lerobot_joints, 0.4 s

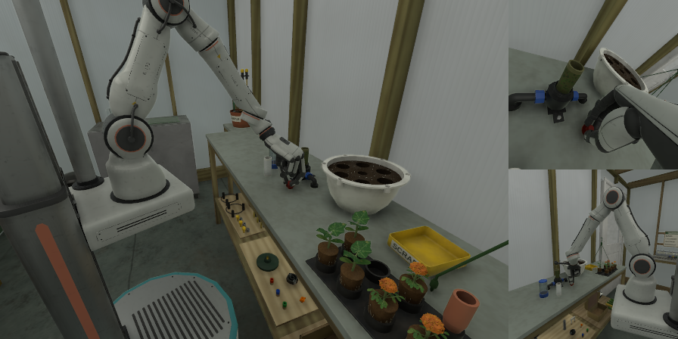R joints 7 20 125 -83 39 109, 560 -173 37, 0 -4 -100, 43 -90 3, 6, tips 21 53 177, 34 81 178, 9 80 178, -14 61 80, -31 60 72. Torso joints 500. Base. Camera -79 -722 455, 59 70 -41, 76 -65 -2
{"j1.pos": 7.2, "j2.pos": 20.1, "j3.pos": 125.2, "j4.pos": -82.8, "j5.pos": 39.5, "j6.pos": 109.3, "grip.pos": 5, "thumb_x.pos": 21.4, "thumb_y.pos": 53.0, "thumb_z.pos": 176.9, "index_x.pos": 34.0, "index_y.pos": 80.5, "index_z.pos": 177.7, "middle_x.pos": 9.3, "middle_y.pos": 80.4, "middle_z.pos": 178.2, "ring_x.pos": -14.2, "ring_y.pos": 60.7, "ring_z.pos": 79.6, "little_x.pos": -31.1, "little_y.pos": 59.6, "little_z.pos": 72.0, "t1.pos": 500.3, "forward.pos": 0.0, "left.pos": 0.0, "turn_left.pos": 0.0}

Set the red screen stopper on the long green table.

{"j1.pos": 7.2, "j2.pos": 20.9, "j3.pos": 125.2, "j4.pos": -83.7, "j5.pos": 39.2, "j6.pos": 110.6, "grip.pos": 0, "thumb_x.pos": 21.4, "thumb_y.pos": 62.2, "thumb_z.pos": 174.3, "index_x.pos": 32.9, "index_y.pos": 76.1, "index_z.pos": 176.3, "middle_x.pos": 9.1, "middle_y.pos": 75.1, "middle_z.pos": 175.9, "ring_x.pos": -14.8, "ring_y.pos": 60.7, "ring_z.pos": 79.7, "little_x.pos": -30.5, "little_y.pos": 59.6, "little_z.pos": 72.0, "t1.pos": 500.2, "forward.pos": -0.1, "left.pos": 0.1, "turn_left.pos": 0.0}
